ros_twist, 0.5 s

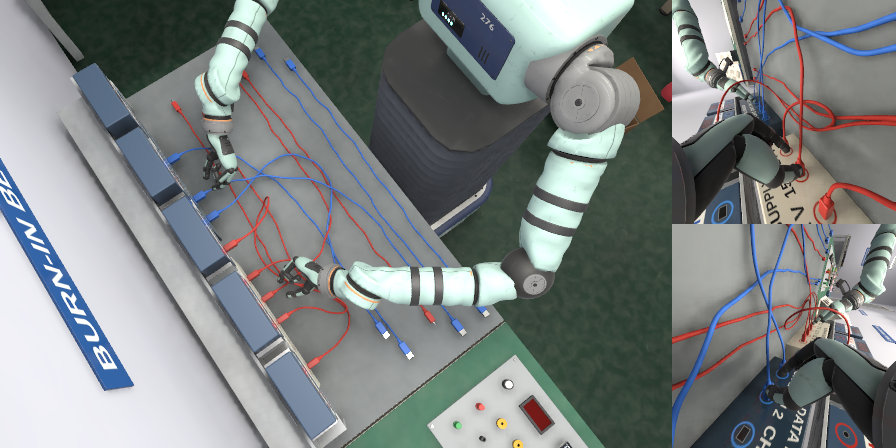R 605 -143 62, 76 4 -64, -11 99 -7, 9, tips 16 26 103, 13 56 105, 6 38 53. L 601 144 61, 77 -4 -64, 10 99 6, 11, tips 14 -23 104, 13 -57 105, 6 -36 55. Base. Camera 607 311 1094, -16 -20 -97, -81 58 1

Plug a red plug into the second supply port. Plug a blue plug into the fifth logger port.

right_twist: {linear: {x: -0.193, y: -0.141, z: 0.028}, angular: {x: -0.29, y: 0.07, z: -0.61}}
right_gripper: {position: 0.013}
right_thumb: {thumb_x: -0.004, thumb_y: -0.007, thumb_z: 0.002}
right_index: {index_x: 0.000, index_y: 0.003, index_z: 0.001}
right_middle: {middle_x: 0.000, middle_y: -0.003, middle_z: 0.018}
left_twist: {linear: {x: -0.155, y: 0.133, z: 0.030}, angular: {x: 0.23, y: 0.15, z: 0.61}}
left_gripper: {position: 0.011}
left_thumb: {thumb_x: 0.000, thumb_y: 0.000, thumb_z: 0.000}
left_index: {index_x: 0.002, index_y: 0.004, index_z: 0.000}
left_middle: {middle_x: 0.000, middle_y: 0.002, middle_z: 0.010}
cmd_vel: {linear: {x: -0.001, y: 0.000}, angular: {z: 0.000}}
